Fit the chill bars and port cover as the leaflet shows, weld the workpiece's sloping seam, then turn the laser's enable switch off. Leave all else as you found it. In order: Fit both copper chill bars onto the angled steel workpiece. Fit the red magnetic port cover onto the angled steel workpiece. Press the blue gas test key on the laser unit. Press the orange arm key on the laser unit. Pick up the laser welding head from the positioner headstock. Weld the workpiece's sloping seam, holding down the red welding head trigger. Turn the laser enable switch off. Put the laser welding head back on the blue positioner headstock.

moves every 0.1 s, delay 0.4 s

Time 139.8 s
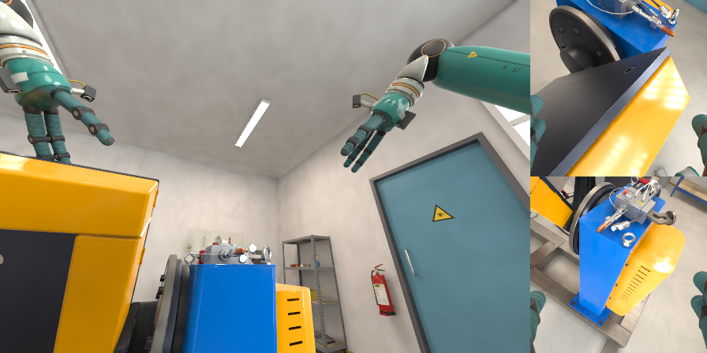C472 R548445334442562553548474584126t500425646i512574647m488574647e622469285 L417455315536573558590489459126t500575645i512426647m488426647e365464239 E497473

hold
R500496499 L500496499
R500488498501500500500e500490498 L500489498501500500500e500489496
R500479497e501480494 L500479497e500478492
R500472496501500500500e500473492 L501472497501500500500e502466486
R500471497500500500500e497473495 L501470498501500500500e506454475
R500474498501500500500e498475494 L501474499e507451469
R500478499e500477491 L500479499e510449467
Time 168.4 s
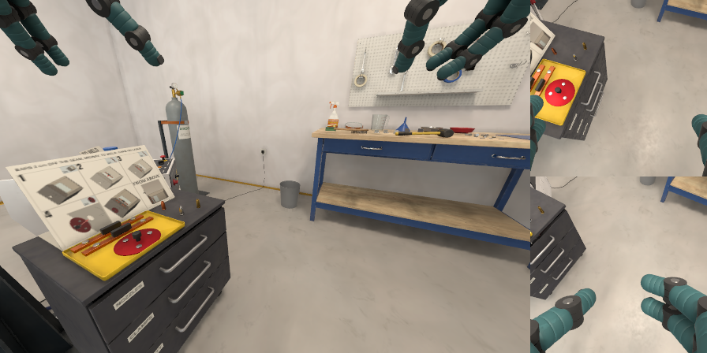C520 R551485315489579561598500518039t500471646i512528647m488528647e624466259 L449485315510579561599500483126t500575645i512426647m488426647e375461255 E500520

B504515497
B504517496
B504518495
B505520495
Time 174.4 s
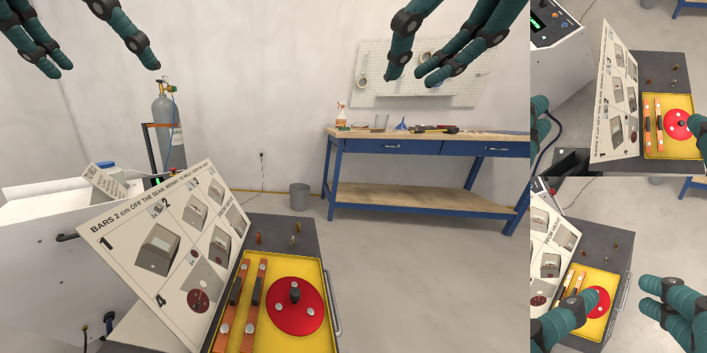C520 R547488316489580558599501517032t500475646i512525647m488525647e621468264 L448486315510580559599501483118t500568646i512433647m488433647e375462256 E500520

R458535507492504501500t500505498i500496499m500496499 L495512504493500502500t500494500i500511500m500511500
R458535507493504502500t500496501i500501501m500501501 L495513505493499502500t500493500i500511500m500511500
R458535508493504502500 L496512505494499502500t500492500i500511500m500511500
R458535508492504502500t500496502 L496512504494499502500t500491500i500512500m500512500
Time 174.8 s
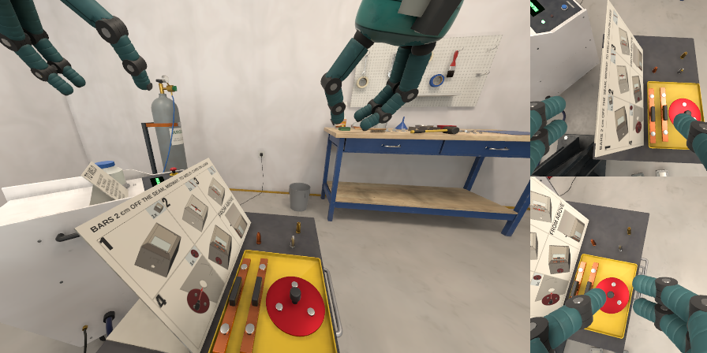C520 R530503319491587549599505510020t500482645i512519646m488519646e605476278 L446491317507586551599502484093t500558646i512447647m488447647e377463258 E500520

R459534507492504502500t500498501 L495513504493500502500t500491500i500512500m500512500
R462535506492504502500 L495513504493500502500t500491500i500512500m500512500
R466537506493504502500 L495513505493499502500t500490500i500506500m500506500
R472538505493504502500 L496512505493499501500t500489500i500505500m500505500
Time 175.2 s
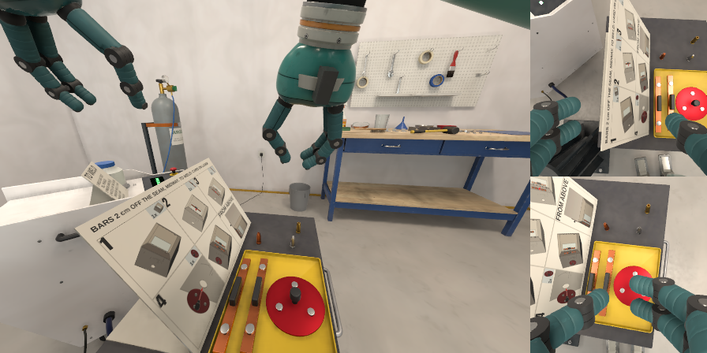C520 R511519322492592539600507503019t500482644i512518646m488518646e587484286 L444497319504591542599503484072t500550646i512460647m488460647e378465260 E500520

R477539504494504502500 L496512505493500501500t500488500
R483540503496503501500 L495513504494500502500t500497499i500505499m500505499
R487541502496502501500 L495513504494499502500t500490497i500509498m500509498
R493541502496502501500 L495512505493499502500t500496499i500502499m500502499
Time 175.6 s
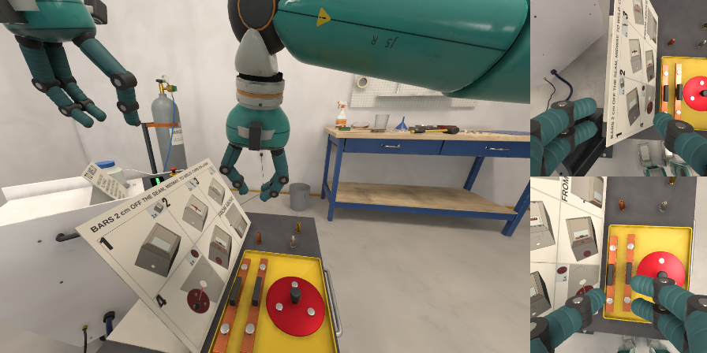C520 R495535325493596528599509495021t500480645i512518646m488518646e570492288 L442503320501595532599504485048t500538646i512473647m488473647e380467263 E500520

R497542501497502501500 L495512505493500502500t500491498i500504499m500504499
R499543501497502501500e493522490 L496512505494500502500t500500501i500495501m500495501
R499542500497502501500 L496513504494500502500i500496501m500496501
R500534500498501501500 L496510503495500502500
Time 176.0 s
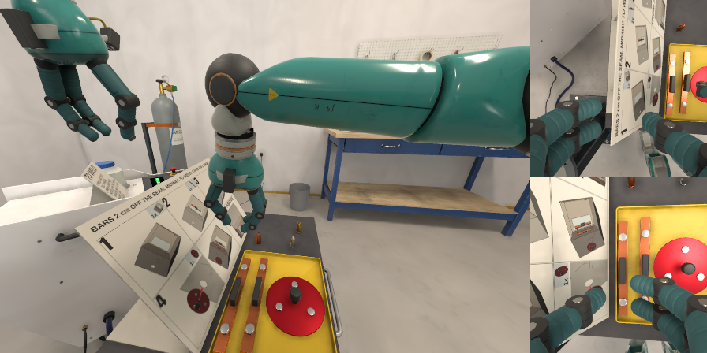C520 R486553326492598520599510490021t500480645i512518646m488518646e560499286 L440508322499597522599505485032t500528645i512479646m488479646e382469265 E500520

R500524500498501501500 L497507502496499501500
R500513500
R500504500500500500500 L500501500
hold
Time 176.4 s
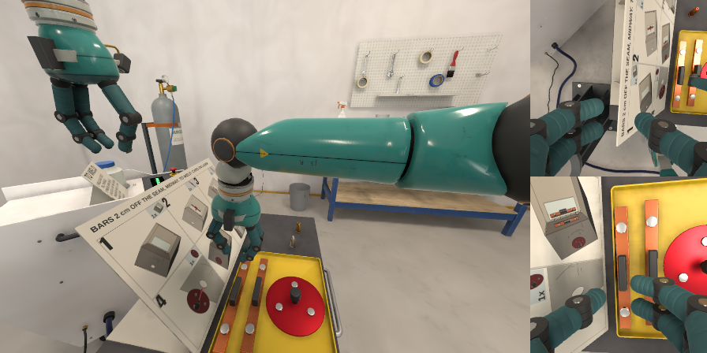C520 R486571326492599515598510486021t500480645i512518646m488518646e556508283 L437514324495599512599506485029t500524645i512478646m488478646e385471268 E500520

hold
R500506499
R499514498
R498522497
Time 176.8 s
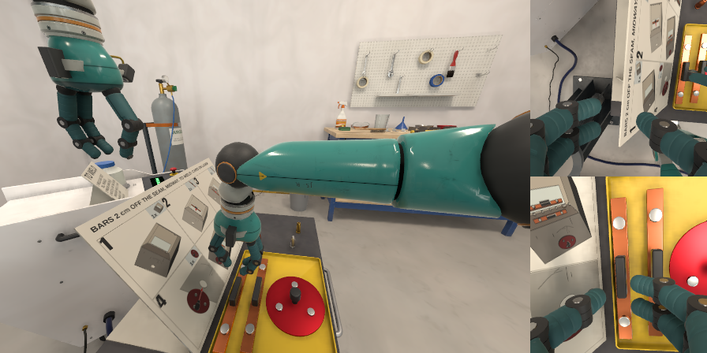C520 R486578326491599513598511485021t500480645i512518646m488518646e555510281 L437515324495599509599507485031t500524645i512477647m488477647e386472269 E500520

R497527498500499500500
R498526499
R498522500
R499518501
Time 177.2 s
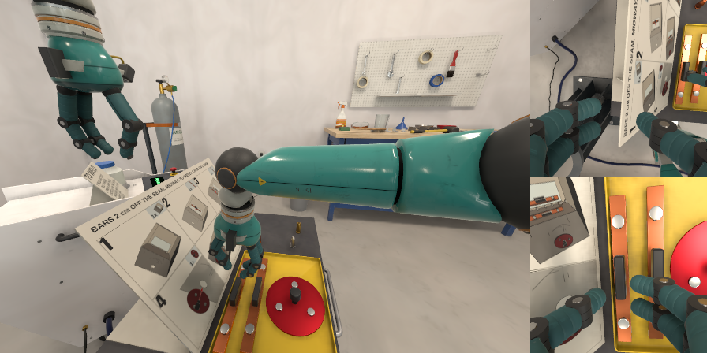C520 R486581326491599513598510485021t500480645i512518646m488518646e554511280 L437516324494599509599507485031t500524645i512477647m488477647e386472269 E500520

R499515501
R499512502
R499509501
R500505501
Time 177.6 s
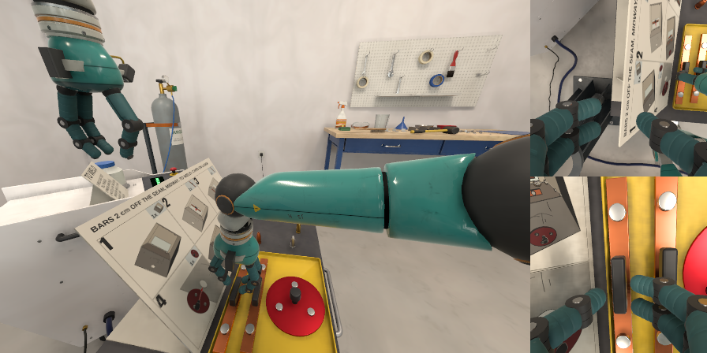C520 R485592325492599513598510486021t500480645i512518646m488518646e550515278 L437516324494599509599507485031t500524645i512477647m488477647e386472269 E500520

Rm500502501
Rm500503501
hold
R501500500t500504500i500497500m500497500
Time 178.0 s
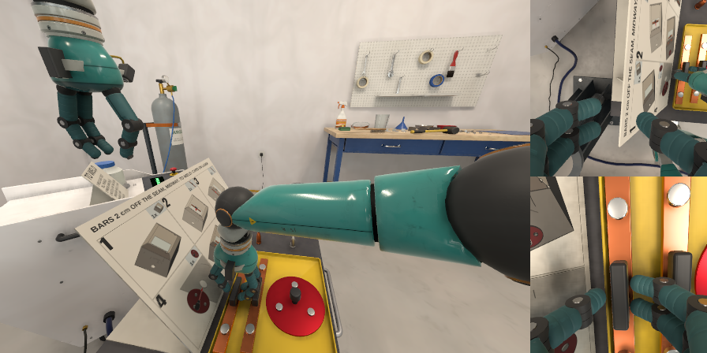C520 R484597326491599513598510486020t500480645i512518646m488517646e547517276 L437516324494599509599507485031t500524645i512477647m488477647e386472269 E500520

R501499500t500505500i500496500m500496500
R500497500i500496500m500496500
Rt500505500i500496500m500496500
Rt500505500i500496500m500498500
Rt500499500i500499500m500500499
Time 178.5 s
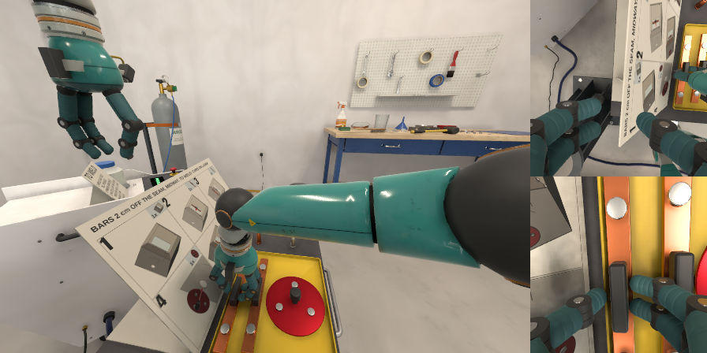C520 R484597326492599513598510486017t500482645i512517646m488516646e546517276 L437516324495599509599507485031t500524645i512477647m488477647e386472269 E500520

Rt500508496i500494497m500492497
Rt500518491i500486494m500485494
Rt500524487i500481491m500480491
Ri500482492
hold
R499499500
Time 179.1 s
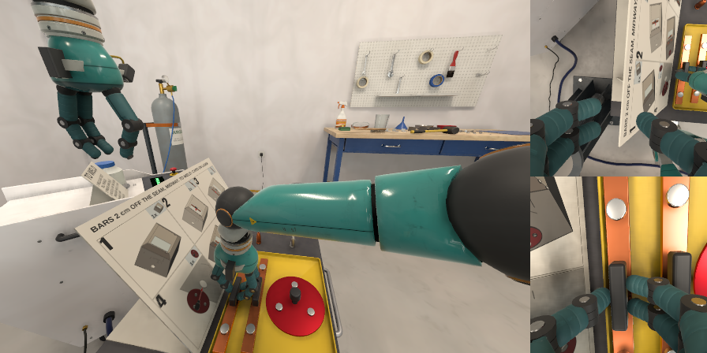C520 R484597326492599513598510486011t500486645i512514647m488514646e547517276 L437516324494599509599507485031t500524645i512477647m488477647e386472269 E500520

Ri500482492
hold
hold
R500493500 L501502500
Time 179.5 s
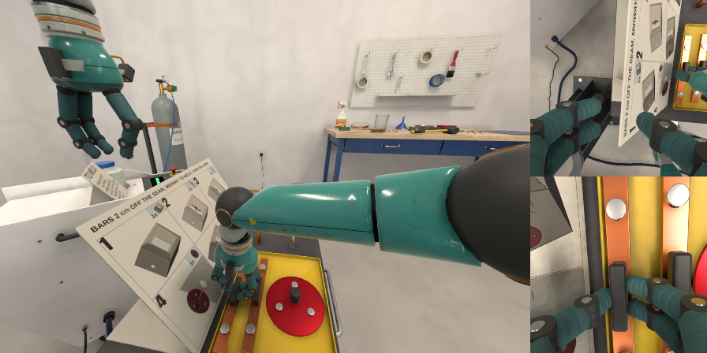C520 R484597326492599513598510486008t500488644i512513646m488513646e547517276 L437515324494599509599507485031t500524645i512477647m488477647e386472269 E500520

R500486500 L503503500499500500500
R500478500 L506504500498500501500
R500471499 L507504500
R504469500 L507505500499500500500
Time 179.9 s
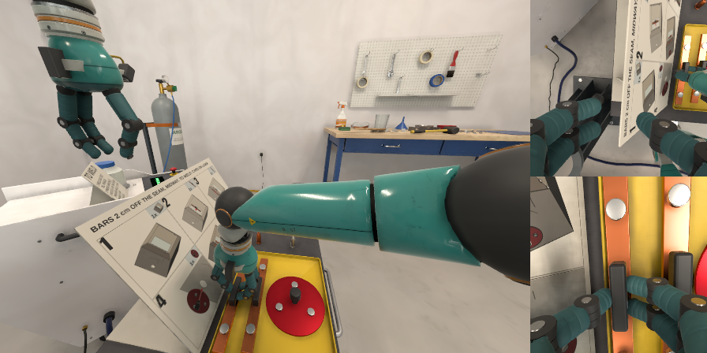C520 R484597326492599513598510486008t500488644i512513646m488513646e547516276 L437516324495599509599507485031t500524645i512477647m488477647e386472269 E500520

R508469499501499500500e517493506 L508505500498500500500
R517467497504499499500e528494505 L508505500
R526465496507498499500e538492506 L508505501499500501500
R532464496508497499500e543489505 L510506501498500501500
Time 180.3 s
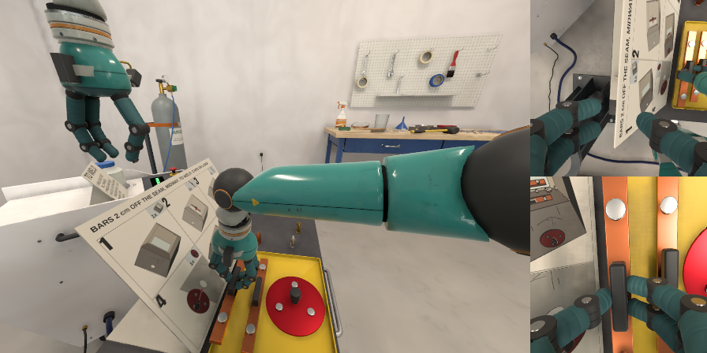C520 R484587326491599513598511486008t500488644i512513646m488513646e551514279 L439517324494600507599507485031t500524645i512477647m488477647e388473271 E500520

R533465495507497499500e542487502 L513508501
R533464495507497499500 L522512504498500500500
R533463495507497499500 L532519507497500501500
R534464495507498499500 L541524509497500501500
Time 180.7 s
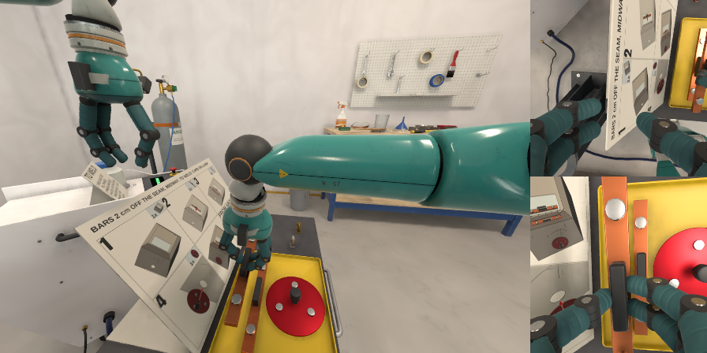C520 R493572325492597521599510489008t500488644i512513646m488513646e563510281 L443520324493600504599508485031t500524645i512477647m488477647e391474273 E500520

R534463496508498499500 L545525510498500501500
R531462496508497499500 L546525511498500501500
R529461496507497499500 L545526510497500500500
R527460496508497499500 L542527509497500500500
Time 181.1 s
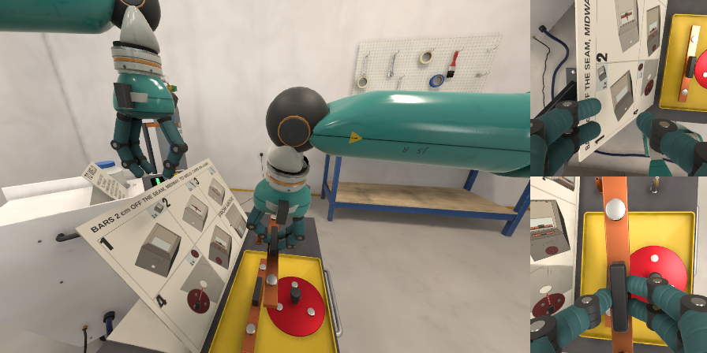C520 R507557323492595531599510495008t500488644i512513646m488513646e581504281 L454526327492600500598508485031t500524645i512477647m488477647e399477278 E500520

R526460496509497499500 L539528508498500501500
R524459497510497498500 L534530506
R522457497510496498500 L528532504500500500500
R519455497511496499500 L522534502
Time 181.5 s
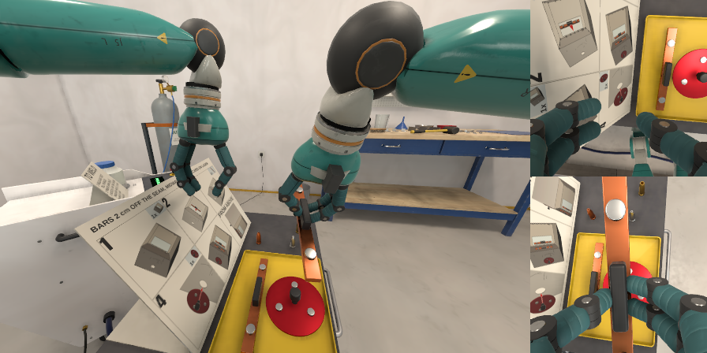C520 R521540321492590542600509500008t500488644i512513646m488513646e596496279 L473538331491599496598508484031t500524645i512477647m488477647e418483286 E500520

R517455497511496499500t500521489i500481491m500480491 L518536500
R516454498511496498500 L516537500
R516453499511496498500 L515537500
R516454498511497499500 L516537500
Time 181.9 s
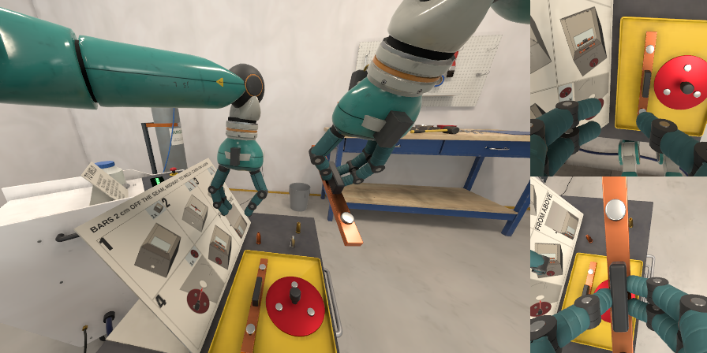C520 R531522320491583555600507507008t500488644i512513646m488513646e608486274 L487551334490599494598509484031t500524645i512477647m488477647e435488289 E500520

R515456498511497499500 L515536499
R512463499509497499500 L512528499
R509473499507498499500 L508520500
R504486500 L504511500
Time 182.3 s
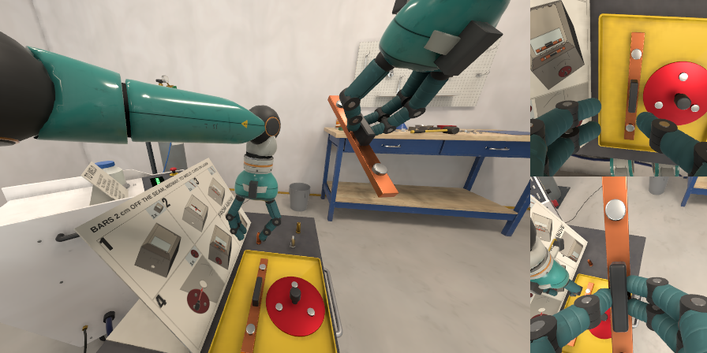C520 R538502320489573568599503513008t500488644i512513646m488513646e616475269 L494567334490599494598509484031t500524645i512477647m488477647e445495287 E500520

R501495500501499500500
hold
hold
L500500500
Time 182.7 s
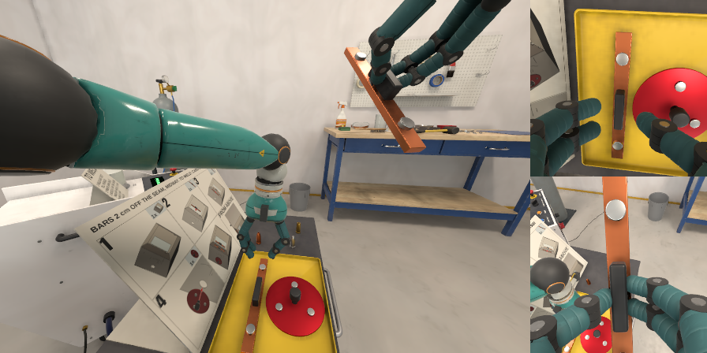C520 R543487319487564575599500517008t500488644i512513646m488513646e622467262 L499578333490599494598509484031t500524645i512477647m488477647e455500284 E500520

hold
R500500500
hold
hold
hold
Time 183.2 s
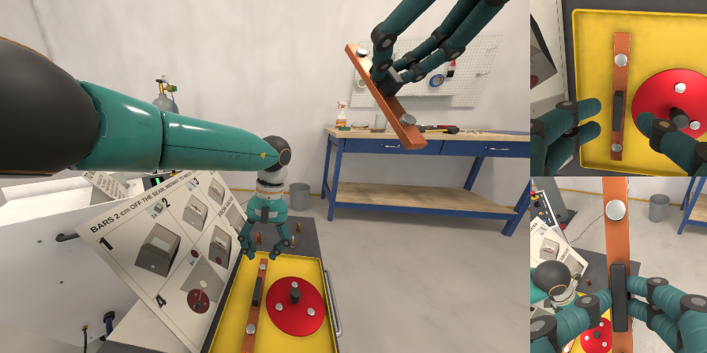C520 R543487320486564575598500518008t500488644i512513646m488513646e623467262 L499579334490599495598509484031t500524645i512477647m488477647e455501284 E500520

L500505497t500499500i500501500m500501500
L499510494500499500500t500494499i500505499m500505499
L497517491t500498500i500502500m500502500
L496520489t500493498i500506499m500506499
L497522488t500501501i500500501m500500501
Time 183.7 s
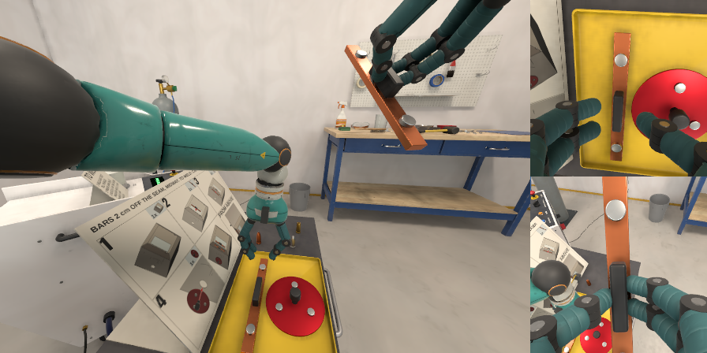C520 R543487320486564575598500518008t500488644i512513646m488513646e623467262 L499579333490599495598509484031t500524645i512477647m488477647e455501284 E500520

L497521489
L498519492t500503501
L498515497i500499500m500499500
L498514499
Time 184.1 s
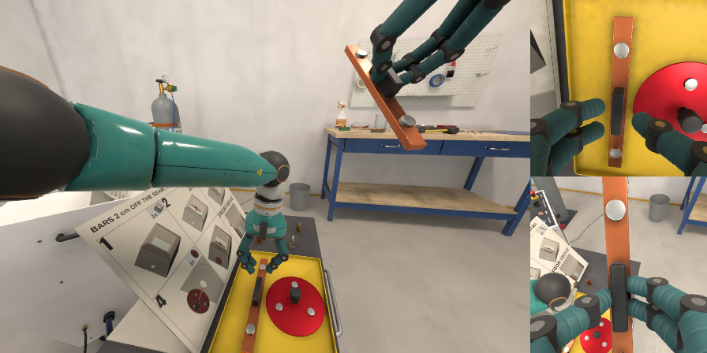C520 R543487320486564575598500518008t500488644i512513646m488513646e623467262 L498586329490599494598509485021t500519644i512481646m488481646e453505283 E500520

L498513499
L499510499
L500507499
Rt500521490i500480490 L500504499
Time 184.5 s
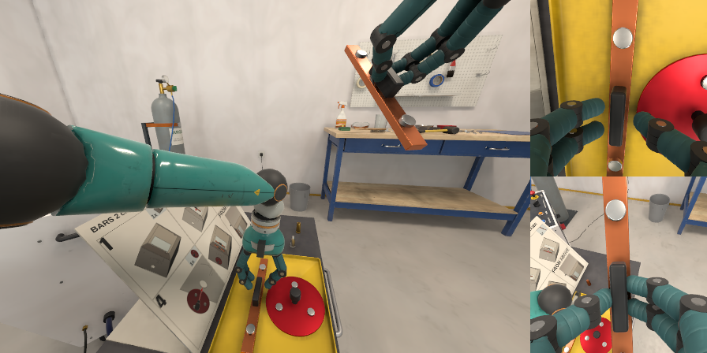C520 R543487320486564575598500518008t500488644i512513646m488513646e623467262 L497594327490599494598509485025t500522645i512480647m488480647e453509281 E500520

hold
hold
L500501500t500496500i500505500m500505500
L500502500t500495500
